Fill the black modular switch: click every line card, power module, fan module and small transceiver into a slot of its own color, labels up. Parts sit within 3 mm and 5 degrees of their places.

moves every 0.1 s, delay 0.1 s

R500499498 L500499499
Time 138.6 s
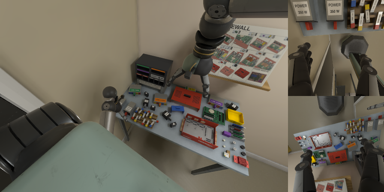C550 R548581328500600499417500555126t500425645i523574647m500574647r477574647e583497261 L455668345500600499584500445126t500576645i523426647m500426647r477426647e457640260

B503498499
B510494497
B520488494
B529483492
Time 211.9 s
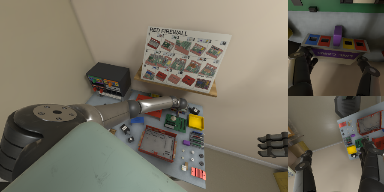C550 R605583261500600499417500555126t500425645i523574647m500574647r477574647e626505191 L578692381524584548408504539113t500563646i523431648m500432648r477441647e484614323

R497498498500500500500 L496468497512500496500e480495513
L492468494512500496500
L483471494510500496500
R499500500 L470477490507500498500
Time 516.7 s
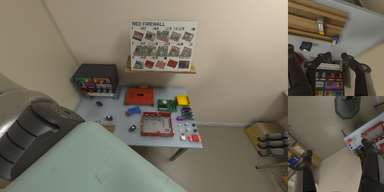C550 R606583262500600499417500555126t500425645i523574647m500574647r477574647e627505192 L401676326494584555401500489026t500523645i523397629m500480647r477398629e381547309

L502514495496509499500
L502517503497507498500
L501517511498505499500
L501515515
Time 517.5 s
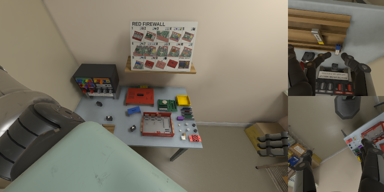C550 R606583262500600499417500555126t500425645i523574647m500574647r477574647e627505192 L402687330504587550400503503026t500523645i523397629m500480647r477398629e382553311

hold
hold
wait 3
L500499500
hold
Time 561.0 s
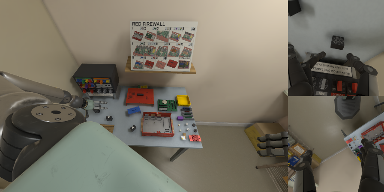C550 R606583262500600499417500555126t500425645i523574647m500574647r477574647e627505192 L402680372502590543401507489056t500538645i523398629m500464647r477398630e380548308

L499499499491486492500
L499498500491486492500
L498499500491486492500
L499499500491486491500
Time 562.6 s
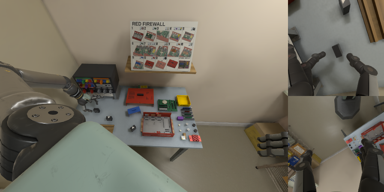C550 R606583262500600499417500555126t500425645i523574647m500574647r477574647e627505191 L400682373531595504456518412056t500538645i523398629m500464647r477398630e385556315

L500500499492486492500
L499500499492486492500
L499500498491486492500
L499500499492487492500
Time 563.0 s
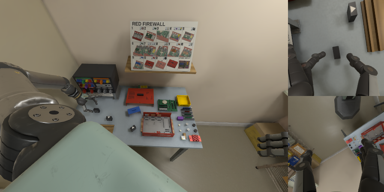C550 R606583262500600499417500555126t500425645i523574647m500574647r477574647e627505191 L400682373542591499477510403056t500538645i523398629m500464647r477398630e387559318

L500501499493488493500
L499500498494491495500
L500499498497494496500
L500499499499496498500
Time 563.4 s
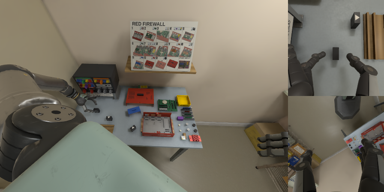C550 R606583262500600499417500555126t500425645i523574647m500574647r477574647e627505191 L400683372552586498494501400056t500538645i523398629m500464647r477398630e389563320

L500499499499498499500
hold
hold
hold
L500505499t500497500m500504500
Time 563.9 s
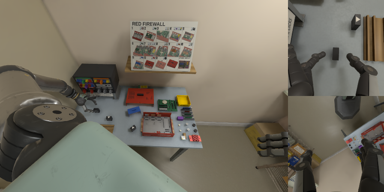C550 R606583262500600499417500555126t500425645i523574647m500574647r477574647e627505191 L400683373553585498496500400056t500538645i523398629m500464647r477398630e389563320

L500512499t500495500m500505500
L500515498m500505500
L500515499500499500500t500495500m500504500
L501513500t500499500
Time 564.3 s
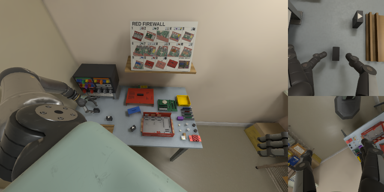C550 R606583262500600499417500555126t500425645i523574647m500574647r477574647e627505191 L400688373553585498496500400048t500534645i523398629m500469647r477398630e391569322

L500511499t500496499i500502501m500508498r500501501
L500506499t500499500i500500499m500501500r500499500
L501502499t500498500i500499500m500503499
L500500499501500500500m500498501
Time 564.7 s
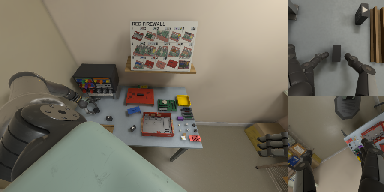C550 R606583262500600499417500555126t500425645i523574647m500574647r477574647e627505191 L400693373553585498497499400041t500532644i523399630m500473646r477398630e393572322

L500499498
hold
Lm500499500
Lt500499501m500502500
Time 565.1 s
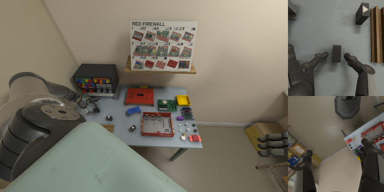C550 R606583262500600499417500555126t500425645i523574647m500574647r477574647e627505191 L400693373553585499497500400042t500531645i523397629m500472647r477398630e393572322

Lt500496501m500505500
hold
Lt500495500m500505500
Lt500494500m500505500
Lt500494500m500505500
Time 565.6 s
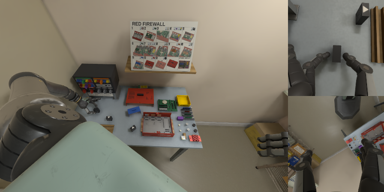C550 R606583262500600499417500555126t500425645i523574647m500574647r477574647e627505191 L400693373553585499497500400033t500527645i523398629m500477647r477398630e393572322

Lt500494500m500505500
Lt500494500m500505500
Lt500494500m500505500
Lt500494500m500505500
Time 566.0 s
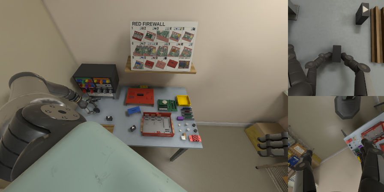C550 R606583262500600499417500555126t500425645i523574647m500574647r477574647e627505191 L400693373553585499497500400020t500520645i523398629m500483647r477398630e393572322

Lt500499500m500501500
Lt500494497i500502502m500510496r500500499
Lt500489495i500506505m500518492r500503503
Lt500485493m500523489r500506505
Li500506505r500507505
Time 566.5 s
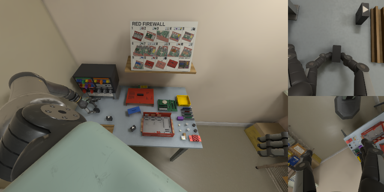C550 R606583262500600499417500555126t500425645i523574647m500574647r477574647e627505191 L400693373553585499497500400016t500518645i523401632m500485646r477401633e393572322

Li500506505m500523490r500507505
Li500507505r500507505
Li500507505r500507504
Lt500486495i500507504r500507504
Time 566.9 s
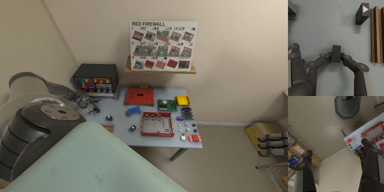C550 R606583262500600499417500555126t500425645i523574647m500574647r477574647e627505191 L400693373553585499497500400015t500517644i523407637m500485646r477408638e393572322

Li500507504
Li500506504r500506503
Li500506503r500506503
L500497499
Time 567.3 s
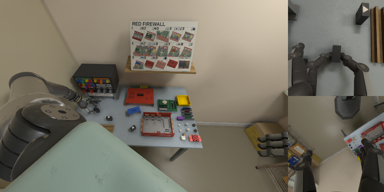C550 R606583262500600499417500555126t500425645i523574647m500574647r477574647e627505191 L400693373553585499497500400015t500517645i523415642m500485646r477416642e393572322

L500492498i500502501r500504502
L500487498i500503501r500503501
L501487499500500502500
L502491500501500505500
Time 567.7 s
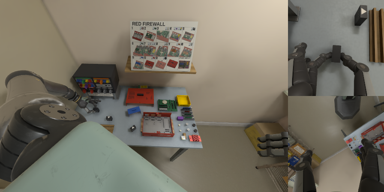C550 R606583262500600499417500555126t500425645i523574647m500574647r477574647e627505191 L400689373552585499497500400015t500517645i523420644m500485646r477422645e391568321

L503495500502501510500
L503497500502502513500
L505498500502503516500
L505499500503503518500
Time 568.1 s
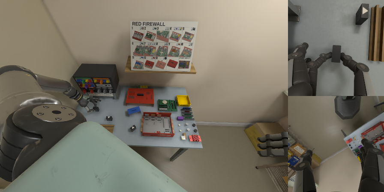C550 R606583262500600499417500555126t500425645i523574647m500574647r477574647e627505191 L400688373541591500496502400015t500517645i523422645m500485646r477422645e389563320

L505498500503503518500
L505498500503503518500
L505498501503503518500
L505498500503503519500
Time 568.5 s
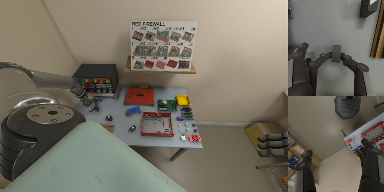C550 R606583262500600499417500555126t500425645i523574647m500574647r477574647e627505191 L402688374516599503490504401015t500517645i523422645m500485646r477422645e388560319

L506498501503502519500
L505499501503502519500
L505500501503503518500
L504499500503503518500e515508516
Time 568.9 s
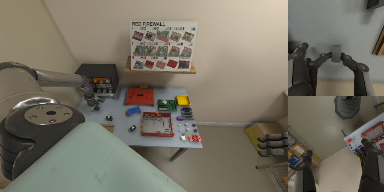C550 R605583262500600499417500555126t500425645i523574647m500574647r477574647e627505191 L403688375485599507484505401015t500517645i523422645m500485646r477422645e391563323

L505500500503503518500
L505500502503503519500
L504502500503502519500
L505502501503503519500
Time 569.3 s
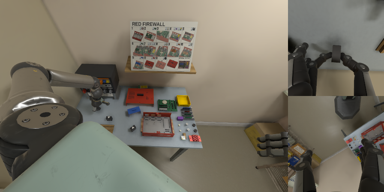C550 R605583262500600499417500555126t500425645i523574647m500574647r477574647e627505191 L404688376463592512479504402015t500517645i523422645m500485646r477422645e397566329

L504502500503503519500
L504502500503503518500
L504501500503502517500
L504501500503502517500
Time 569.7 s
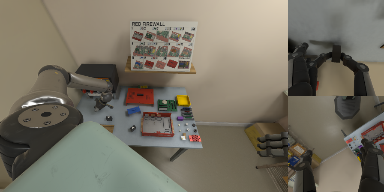C550 R605584262500600499417500555126t500425645i523574647m500574647r477574647e627505191 L406689376438576518474502403015t500517645i523422645m500485646r477422645e413577338

L503501500503502513500
L502500500502502508500
L500499499501501504500
L500500499500500503500
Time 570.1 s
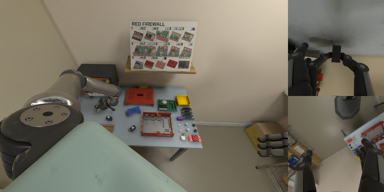C550 R605584262500600499417500555126t500425645i523574647m500574647r477574647e627505191 L406690377427565522471501404015t500517645i523422645m500485646r477422645e421583340

hold
hold
hold
hold
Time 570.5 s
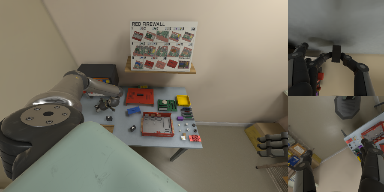C550 R605584262500600499417500555126t500425645i523574647m500574647r477574647e627505191 L406690377426563522471500404015t500517645i523422645m500485646r477422645e423584341

hold
L501501498501500500500
L500504498
L500505499500500501500
L500505499e509505502
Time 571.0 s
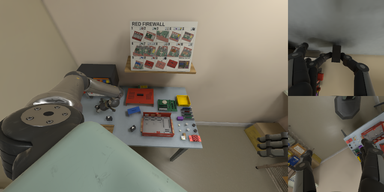C550 R605584262500600499417500555126t500425645i523574647m500574647r477574647e627505191 L407691377425563522471500404015t500517645i523422645m500485646r477422645e424585341

L500505499501501501500e509504502
L501504499
L500502499
hold
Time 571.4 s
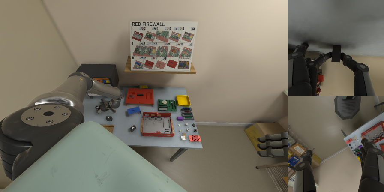C550 R605584262500600499417500555126t500425645i523574647m500574647r477574647e627505191 L407693377425561523471501404015t500517645i523422645m500485646r477422645e426587341

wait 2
Lt500490496i500501500m500518492
L500499499t500496499i500501500m500506498
Lt500501500i500499500m500499500
L499499499i500499500
Lt500501500
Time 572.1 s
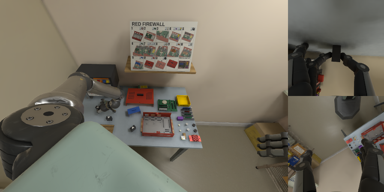C550 R605584262500600499417500555126t500425645i523574647m500574647r477574647e627505191 L407693377425562523471501404018t500519645i523421645m500483647r477422645e426587341

Lt500501500m500500499
Lt500503500m500498500
L500497499t500507500i500492496m500493500r500492496
L500491498499500497500t500510500i500486492m500489500r500486493
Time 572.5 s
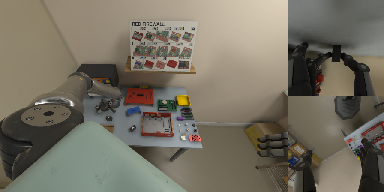C550 R605584262500600499417500555126t500425645i523574647m500574647r477574647e627505191 L407693377425562523471501404021t500520645i523421645m500482646r477422645e426586341

L500485497498499493500t500512500i500484490m500488500r500486492
L500479497497499490500t500510500i500487491m500490500r500487491
L499476495496501488500i500489492r500488491
L496479489496504489500i500492494
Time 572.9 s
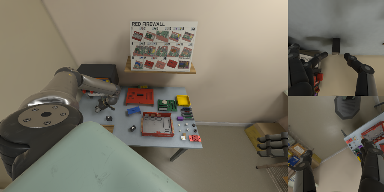C550 R605584262500600499417500555126t500425645i523574647m500574647r477574647e627505191 L407685376434572521470500404047t500533645i523403634m500469647r477404634e414576339

L494481482496507491500i500495496r500493495
L493483478497510492500i500498498
L494482479497513493500t500501500
L495475487499517496500
